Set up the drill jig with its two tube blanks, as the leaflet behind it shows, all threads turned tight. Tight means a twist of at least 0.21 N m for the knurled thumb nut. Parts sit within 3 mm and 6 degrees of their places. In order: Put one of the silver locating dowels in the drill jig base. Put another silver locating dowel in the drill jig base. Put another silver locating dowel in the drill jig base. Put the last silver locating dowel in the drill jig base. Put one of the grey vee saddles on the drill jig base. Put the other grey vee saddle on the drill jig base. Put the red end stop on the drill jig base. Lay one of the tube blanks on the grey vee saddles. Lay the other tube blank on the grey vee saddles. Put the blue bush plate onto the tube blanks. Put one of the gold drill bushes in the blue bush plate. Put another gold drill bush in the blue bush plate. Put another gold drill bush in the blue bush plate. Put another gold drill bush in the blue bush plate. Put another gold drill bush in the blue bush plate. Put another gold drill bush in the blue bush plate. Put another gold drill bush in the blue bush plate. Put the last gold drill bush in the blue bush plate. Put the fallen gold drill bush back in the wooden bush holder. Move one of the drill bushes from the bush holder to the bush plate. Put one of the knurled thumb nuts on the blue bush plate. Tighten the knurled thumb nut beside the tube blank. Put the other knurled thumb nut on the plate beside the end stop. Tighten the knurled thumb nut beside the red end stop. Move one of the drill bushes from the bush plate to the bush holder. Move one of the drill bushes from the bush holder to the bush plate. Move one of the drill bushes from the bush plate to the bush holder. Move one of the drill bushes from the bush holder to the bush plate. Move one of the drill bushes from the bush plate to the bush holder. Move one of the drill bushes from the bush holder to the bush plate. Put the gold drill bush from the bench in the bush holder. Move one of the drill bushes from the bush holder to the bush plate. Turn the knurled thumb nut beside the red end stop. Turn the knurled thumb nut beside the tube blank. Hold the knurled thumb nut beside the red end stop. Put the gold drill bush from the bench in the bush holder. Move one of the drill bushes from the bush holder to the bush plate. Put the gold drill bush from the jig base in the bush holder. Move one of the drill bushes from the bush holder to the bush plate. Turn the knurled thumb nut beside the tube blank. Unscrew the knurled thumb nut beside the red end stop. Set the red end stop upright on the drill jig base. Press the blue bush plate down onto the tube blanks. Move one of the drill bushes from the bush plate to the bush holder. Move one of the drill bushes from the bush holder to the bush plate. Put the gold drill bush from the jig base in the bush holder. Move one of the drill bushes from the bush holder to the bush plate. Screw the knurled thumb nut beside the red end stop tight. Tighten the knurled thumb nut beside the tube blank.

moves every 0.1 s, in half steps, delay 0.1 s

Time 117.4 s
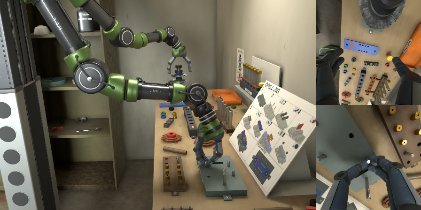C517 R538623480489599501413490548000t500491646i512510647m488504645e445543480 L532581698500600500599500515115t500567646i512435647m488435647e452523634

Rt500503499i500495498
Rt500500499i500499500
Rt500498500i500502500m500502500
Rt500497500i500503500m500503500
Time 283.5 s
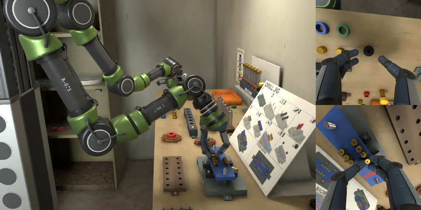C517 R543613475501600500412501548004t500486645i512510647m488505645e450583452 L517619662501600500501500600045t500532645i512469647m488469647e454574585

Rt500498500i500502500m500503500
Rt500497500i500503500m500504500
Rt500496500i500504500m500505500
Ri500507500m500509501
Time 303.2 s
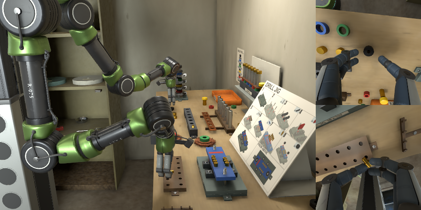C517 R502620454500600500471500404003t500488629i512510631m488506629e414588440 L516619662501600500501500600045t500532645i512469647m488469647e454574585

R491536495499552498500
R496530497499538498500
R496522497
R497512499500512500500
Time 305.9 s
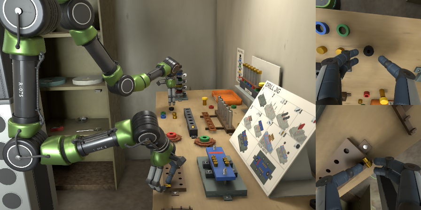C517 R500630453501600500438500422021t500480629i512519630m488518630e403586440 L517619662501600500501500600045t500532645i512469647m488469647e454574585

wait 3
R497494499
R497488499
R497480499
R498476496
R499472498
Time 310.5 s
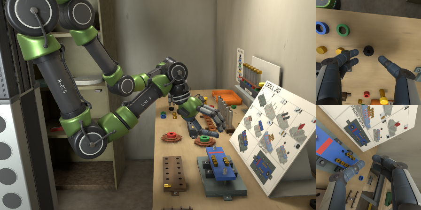C517 R545590469573552457541415466018t500483645i512517647m488517646e443585451 L517619662501600500501500600045t500532645i512469647m488469647e454574585

R445512491418450503500
R424526494418450510500
R401544496423452514500
R383560491429454518500
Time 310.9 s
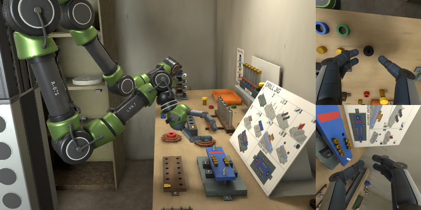C517 R537592467584535459545412517018t500482646i512517647m488518647e433587448 L517619662501600500501500600045t500532645i512469647m488469647e454574585

R373572478436460519500
R370578464445468519500
R375578446452476516500
R383574434458482513500
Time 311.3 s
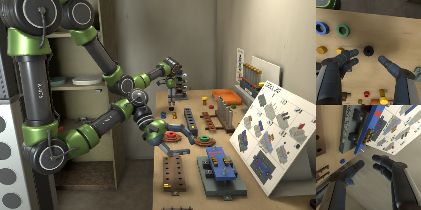C517 R518602465589532466546429554018t500482646i512517647m488518647e417588436 L516619662501600500501500600045t500532645i512469647m488469647e454574585

R397570427461480507500
R415564427467476500500
R440558442473468490500
R464548462483460484500
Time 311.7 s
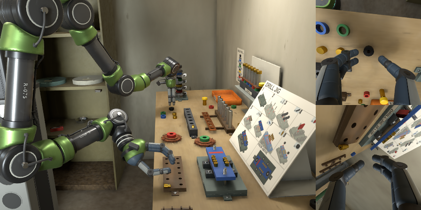C517 R502613455591528470541444572018t500482646i512517647m488518647e404584420 L517619662501600500501500600045t500532645i512469647m488469647e454574585

R483542479490462483500
R491536491496468486500
R496524495498480492500
R496514497500488496500
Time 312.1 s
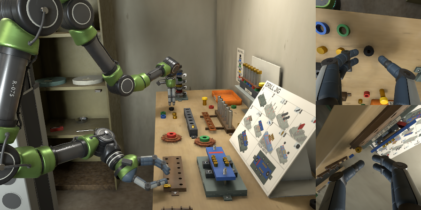C517 R500620452597519487522446581018t500482646i512517647m488518647e396579410 L516619661501600500501500600045t500532645i512469647m488469647e454574585

R497504499
hold
hold
hold
R499510498
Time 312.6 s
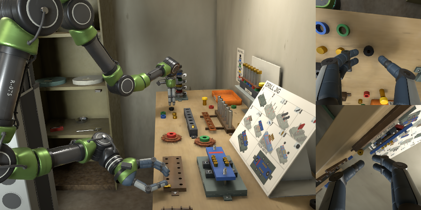C517 R500621452598518490518446582018t500482646i512517647m488518647e394578408 L517619662501600500501500600045t500532645i512469647m488469647e454574585

R499520498
R497530499500498500500
R497532499
R497526499
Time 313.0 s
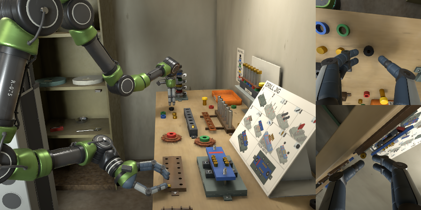C517 R500624452598518491518446582018t500482646i512517647m488518647e394579408 L517619662501600500501500600045t500532645i512469647m488469647e454574585

R497518499
hold
hold
R499502498
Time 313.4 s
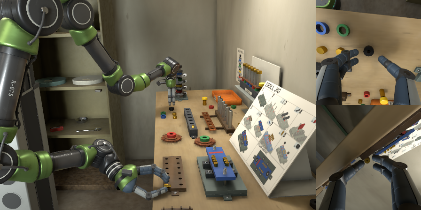C517 R499627452598518491517446582018t500482646i512517647m488518647e395579409 L517619662501600500501500600045t500532645i512469647m488469647e454574585

hold
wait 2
Rt500505500i500495500m500496500
Rm500495500
Rt500506500i500494500m500495500
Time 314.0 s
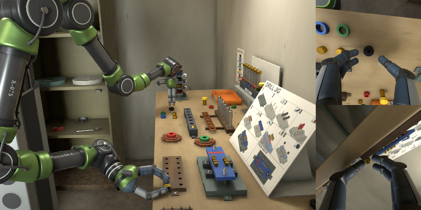C517 R500627452598518491517446582014t500484646i512515647m488516647e395579409 L517619662501600500501500600045t500532645i512469647m488469647e454574585

Rt500506500i500494500m500495500
Rt500501500i500499500m500495500
Rm500495500
Rm500495500
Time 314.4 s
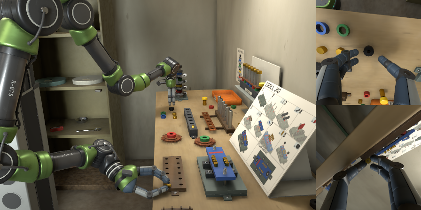C517 R500627452598518491517446582007t500488646i512513648m488511647e395579409 L517619662501600500501500600045t500532645i512469647m488469647e454574585

Rm500495500
Rt500505498i500495498m500499499
Rt500507497i500493497m500498498
Rt500505498i500495498m500501499
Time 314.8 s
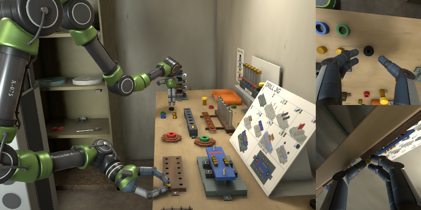C517 R500627452598518491517446582003t500488645i512512647m488506646e395579409 L517619662501600500501500600045t500532645i512469647m488469647e454574585

hold
Ri500494498m500501500
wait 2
R497488499m500499500
R497478499t500504499
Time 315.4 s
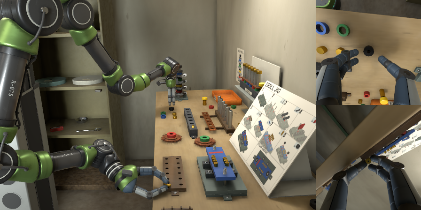C517 R500627452598518491517446582003t500489645i512512647m488506645e395579409 L517619662501600500501500600045t500532645i512469647m488469647e454574585

R497476499
hold
Ri500493498
hold
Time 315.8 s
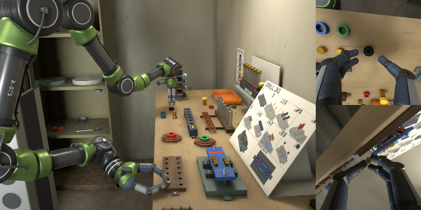C517 R499624452598518491517446582002t500489645i512513647m488505645e394579408 L516619662501600500501500600045t500532645i512469647m488469647e454574585

hold
R504482498501492511500t500505498
R509462500500482524500m500499500
R525444506497466541500
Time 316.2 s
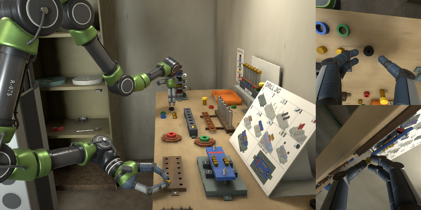C517 R500623452598520493517446582002t500489645i512512647m488505645e394578408 L517619662501600500501500600045t500532645i512469647m488469647e454574585

R542436513495454555500i500492497
R563434521490446562500
R577438528485440567500t500505498
R586446532478438566500
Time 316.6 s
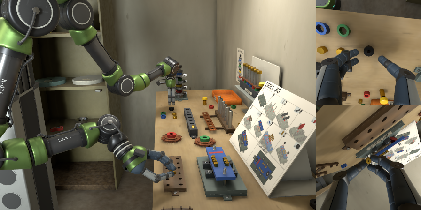C517 R506615454587547513513452587002t500490645i512512647m488504645e385578416 L516619661501600500501500600045t500532645i512469647m488469647e454574585

R590456535472436566500t500506498i500491497m500499499
R592464536464436565500
R593468538459436563500i500491496m500499499
R592472541456436561500
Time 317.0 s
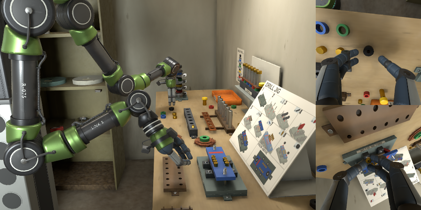C517 R520609460558576528497468595001t500490645i512512647m488503644e405587434 L517619662501600500501500600045t500532645i512469647m488469647e454574585

R593476542449438557500i500490496
R592480545445438552500
R593484547441438548500
R592490545439440540500
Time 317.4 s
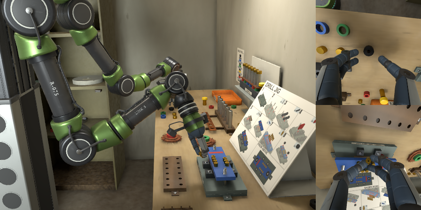C517 R532607466528594521476486596001t500490645i512512647m488503644e437587446 L517619662501600500501500600045t500532645i512469647m488469647e454574585

R588496545438442533500
R578502538441446525500
R565510534447452518500
R544518523459464512500
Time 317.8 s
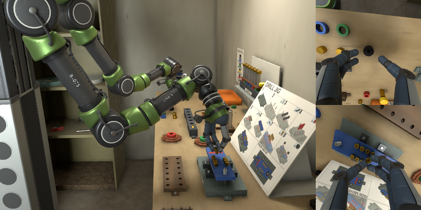C517 R547606473503600491445510583001t500490645i512512647m488503644e459579457 L517619662501600500501500600045t500532645i512469647m488469647e454574585

R526524517472476507500
R511520506484486503500
hold
hold
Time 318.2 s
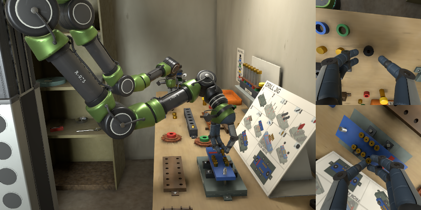C517 R552610475501597475433519572001t500490645i512512647m488503644e464575462 L517619662501600500501500600045t500532645i512469647m488469647e454574584

hold
R497500499
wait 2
R501502497504500505500
R503508496508500512500
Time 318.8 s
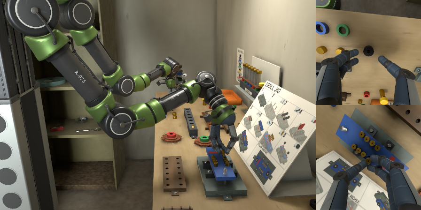C517 R552610475501597475433519571001t500490645i512512647m488503644e464575462 L517619662501600500501500600045t500532645i512469647m488469647e454574585

R503512496506500513500
R503514496504500509500
R499510498
R497506499
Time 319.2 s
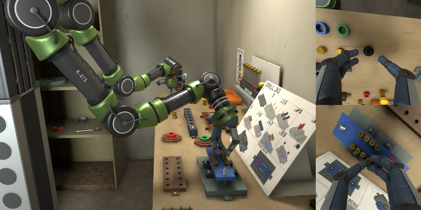C517 R553612475496597477432514572001t500490645i512512647m488503644e466574462 L517619662501600500501500600045t500532645i512469647m488469647e454574585

R496502497507500506500
R500502496512500512500
R502502495516500515500
R504504494516500515500
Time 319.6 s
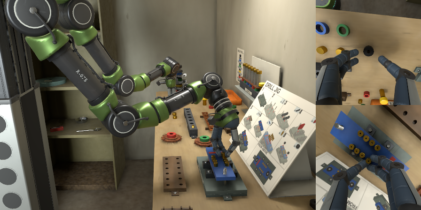C517 R553613475492598481431509572001t500490645i512512647m488503644e467573462 L516619662501600500501500600045t500532645i512469647m488469647e454574585

hold
hold
hold
hold
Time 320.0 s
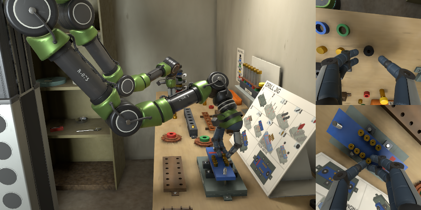C517 R553613475487598486431501572001t500490645i512512647m488503644e469572461 L517619662501600500501500600045t500532645i512469647m488469647e454574585

R496500497
hold
R496502497
hold
hold
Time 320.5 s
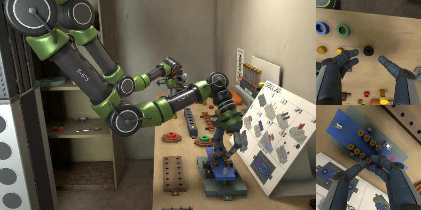C517 R553614475487598487431501572001t500490645i512512647m488503644e469572461 L517619662501600500501500600045t500532645i512469647m488469647e454574585

hold
Rt500504498i500493497
Rt500501499i500497499
Rt500499500i500501500m500501500
R499498498t500498500i500502500m500503500
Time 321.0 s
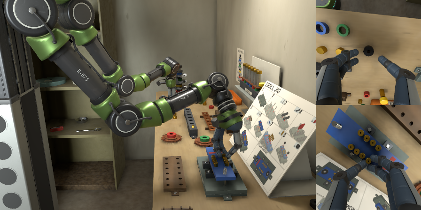C517 R553614475487598487431501572001t500489645i512512647m488503644e469572461 L517619662501600500501500600045t500532645i512469647m488469647e454574585

Rt500497500i500504500m500504500
Rt500496500i500505500m500505500
Rt500495500m500509502
Ri500501499m500509502
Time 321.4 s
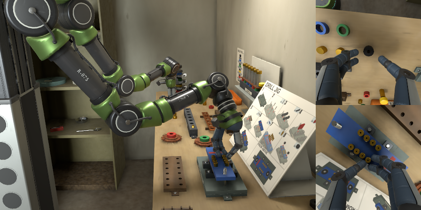C517 R553614475487598487431501572008t500486645i512516647m488506644e469572461 L517619662501600500501500600045t500532645i512469647m488469647e454574585

Rm500509502
Rm500509503
Rm500509503
Rm500509503
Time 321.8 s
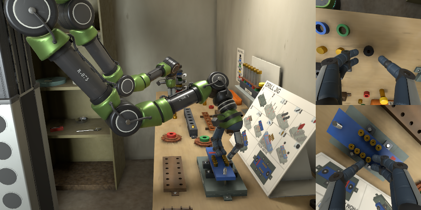C517 R553613475487598487431501573015t500482645i512517646m488512645e469572461 L517619662501600500501500600045t500532645i512469647m488469647e454574585

Rm500509503
Rm500509503
Rm500509503
Rm500509503
hold
Rm500508503
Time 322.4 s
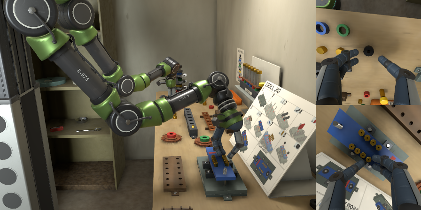C517 R553613475487598487431501573017t500482645i512517646m488516646e469572461 L517619662501600500501500600045t500532645i512469647m488469647e454574585

R496494500
R496484500m500508503
R496476500m500508503
R496472497m500503501
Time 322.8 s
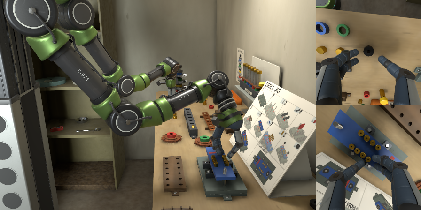C517 R553612475487598487431501573020t500482645i512517646m488522648e469572461 L517619662501600500501500600045t500532645i512469647m488469647e454574585

R498476496m500496499
Rm500494498
Rm500494498
hold
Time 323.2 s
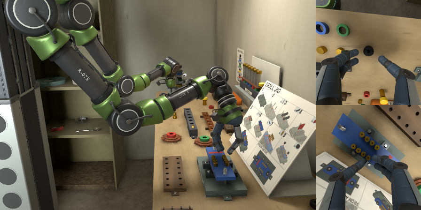C517 R553609475487598487431501572019t500482645i512517646m488519648e470572461 L516619662501600500501500600045t500532645i512469647m488469647e454574585

hold
R489486492 L496496497
R476474482502502499500 L496494497
R447470463504504498500
R420474443505506496500 L496494497
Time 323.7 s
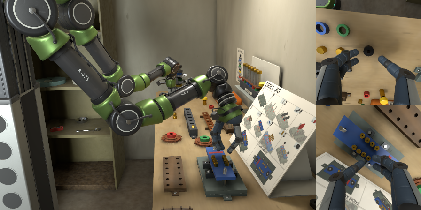C517 R552607474487598487431501573018t500482645i512517646m488517647e469572461 L516619662501600500501500600045t500532645i512469647m488469647e454574584

R394484424505508496500
R382490414506510495500 L496496497
R376496410506510495500
R376500410506510495500
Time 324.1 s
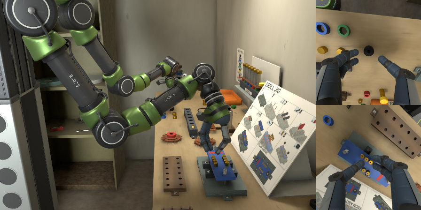C517 R539604465489599490434501575018t500482645i512517646m488517647e457580454 L516619661501600500501500600045t500532645i512469647m488469647e454574584

R374504411505510496500
R374504411505510496500
R374506411504510494500
R376506410504510494500
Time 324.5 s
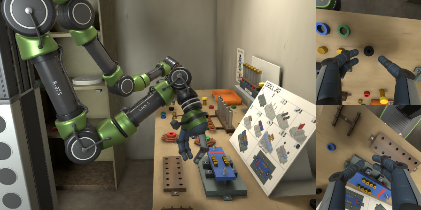C517 R520605451492600494438500578018t500482645i512517646m488517647e439586445 L516619661501600500501500600045t500532645i512469647m488469647e454574585

R376508410504510494500
R376508410506510493500
R378508414506510495500
R384508418504510494500
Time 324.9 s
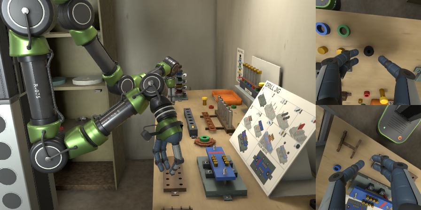C517 R501606438496600497442500582018t500482645i512517646m488517647e417588439 L516619661501600500501500600045t500532645i512469647m488469647e454574585

R395508428503508496500
R408508437503508496500
R428506450503506496500
R447504463
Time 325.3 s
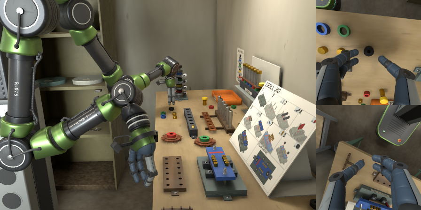C517 R484607427498600499446500584018t500482645i512517646m488517647e396585439 L516619661501600500501500600045t500532645i512469647m488469647e454574585

R467502476
hold
hold
hold
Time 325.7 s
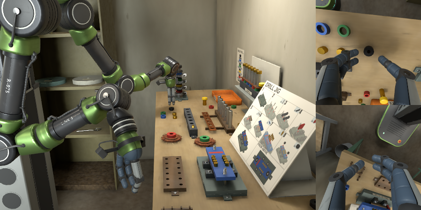C517 R478608422500600500448500585018t500482645i512517646m488517647e388582442 L516619661501600500501500600045t500532645i512469647m488469647e454574585

hold
hold
Rt500495500i500504500m500504500 L497514499
Rt500487500i500513500m500513500 L497528499501500502500
Rt500487500i500513500m500513500 L497544499
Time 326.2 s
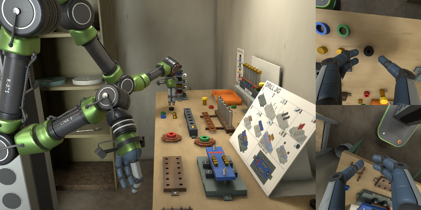C517 R477608422500600500448500585022t500479645i512519646m488519647e388582442 L516620662501600500501500600045t500532645i512469647m488469647e454574585

Rt500491500i500510500m500510500 L499548498
L499544498
L498536496
L496522497
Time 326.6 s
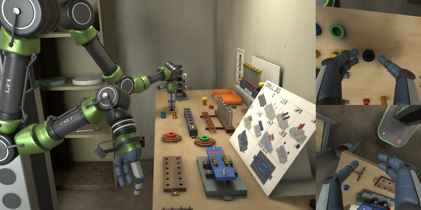C517 R477608422500600500448500585045t500468645i512531646m488531647e388582442 L516627662500600500501500600045t500532645i512469647m488469647e454574584

hold
L497502499
hold
hold
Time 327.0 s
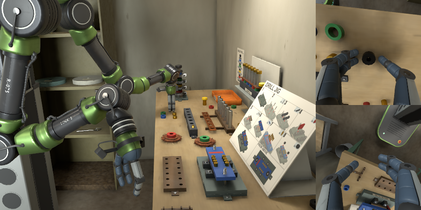C517 R477608422500600500448500585046t500468645i512531646m488531647e388582442 L516629662500600500501500600045t500532645i512469647m488469647e453575584

hold
Lt500495500i500505500m500505500
hold
Lt500495500i500505500m500505500
Lt500495500i500505500m500505500
Lt500495500i500505500m500505500
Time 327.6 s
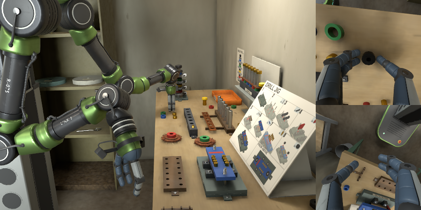C517 R477608422500600500448500585046t500468645i512531646m488531647e388582442 L516629662500600500501500600037t500528645i512473647m488473647e453574584

Lt500495500i500505500m500505500
Lt500495500i500505500m500505500
Lt500495500i500505500m500505500
Lt500499500i500501500m500501500
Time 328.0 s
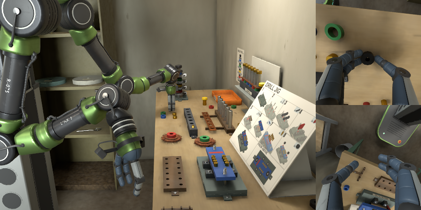C517 R477608422500600500448500585046t500468645i512531646m488531647e388582442 L516629662500600500501500600025t500522646i512479647m488480647e453574584

Lt500496499i500503499m500503499
Lt500492497i500506498m500505498
Lt500490496i500508497m500507497
L499486494
L499462489500502500500t500491497i500509497m500508498
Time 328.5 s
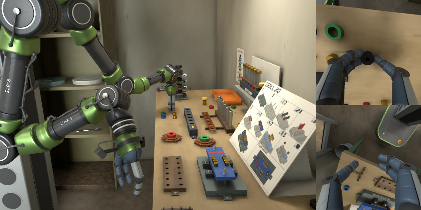C517 R477608422500600500448500585046t500468645i512531646m488531647e388582442 L516629662500600500501500600023t500520645i512480647m488481646e453574584

L505442464500506500500
L511432429498512501500
L517434390498516501500
L518442365496518502500
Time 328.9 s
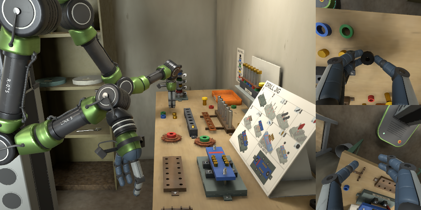C517 R477608422500600500448500585046t500468645i512531646m488531647e388582442 L517622656500600500504500600023t500520645i512480647m488481647e453576582

L521452353496520502500
L521460347496520502500
L522466346496520502500
L523472343496520502500
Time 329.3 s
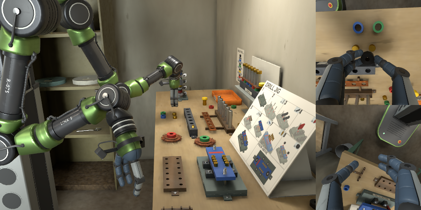C517 R477608422500600500448500585046t500468645i512531646m488531647e388582442 L520614634499600499515501599023t500520645i512480647m488481647e449580572

L523474343496520502500
L523476343496520502500
L522478344497520504500
L524480345497520504500
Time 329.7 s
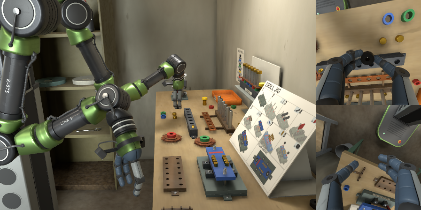C517 R477608422500600500448500585046t500468645i512531646m488531647e388582442 L524610610498600498525502597023t500520645i512480647m488481647e446583563

L523482343497520504500
L524482345496520502500
L523482343496520502500
L522484344496520502500
